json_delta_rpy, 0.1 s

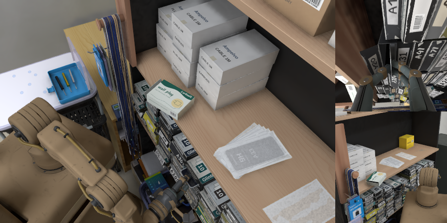R 250 -321 197, 98 -21 -2, -2 1 -100, 0, tips 0 -6 122, 10 5 123, -10 6 123. Camera -132 -469 1029, 54 32 -78, 51 -86 0

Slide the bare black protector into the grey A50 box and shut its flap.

{"arm": {"thumb": {"thumb_x": 0.0, "thumb_y": -1.1, "thumb_z": 0.2}, "index": {"index_x": 0.0, "index_y": 1.0, "index_z": 0.2}, "middle": {"middle_x": 0.0, "middle_y": 1.1, "middle_z": 0.3}}}
